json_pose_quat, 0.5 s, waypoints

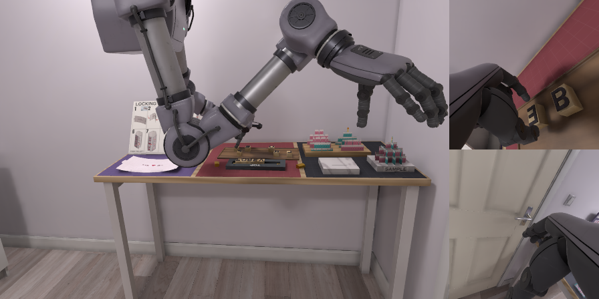R 464 -353 354, 32 -3 -95, 60 -76 23, 96, tips 15 -12 123, 26 105 124, 5 106 125, -16 106 122, -40 102 103. L 242 638 42, -33 10 -94, -3 -100 -9, 26, tips 15 -18 124, 23 -73 126, 5 -43 74, -11 -40 66, -27 -38 59. Base. Camera 178 -827 462, 0 96 -29, 100 -2 -6
{"right": {"position": [0.464, -0.353, 0.354], "rotation": [0.068, 0.927, 0.337, 0.150], "gripper": 0.096, "thumb": [0.015, -0.012, 0.123], "index": [0.026, 0.105, 0.124], "middle": [0.005, 0.106, 0.125], "ring": [-0.016, 0.106, 0.122], "little": [-0.040, 0.102, 0.103]}, "left": {"position": [0.242, 0.638, 0.042], "rotation": [0.048, -0.985, 0.009, 0.168], "gripper": 0.026, "thumb": [0.015, -0.018, 0.124], "index": [0.023, -0.073, 0.126], "middle": [0.005, -0.043, 0.074], "ring": [-0.011, -0.040, 0.066], "little": [-0.027, -0.038, 0.059]}, "base": [0.000, 0.000, 0.000]}

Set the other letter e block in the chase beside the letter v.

{"left": {"position": [0.238, 0.638, 0.032], "rotation": [0.047, -0.985, 0.009, 0.166], "gripper": 0.002, "thumb": [0.016, -0.033, 0.123], "index": [0.021, -0.054, 0.122], "middle": [0.005, -0.043, 0.071], "ring": [-0.011, -0.040, 0.063], "little": [-0.027, -0.038, 0.057]}}
